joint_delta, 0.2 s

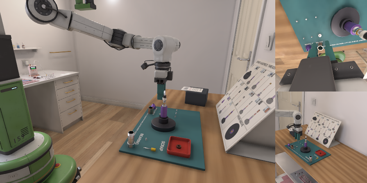R joints -55 71 90 80 -72 -86 -26, 846 100 107, 0 0 -100, 0 -100 0, 24. Torso joints 481. Base. Camera 965 -584 340, -31 90 -29, 95 32 0

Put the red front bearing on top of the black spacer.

R499475519475521531516500
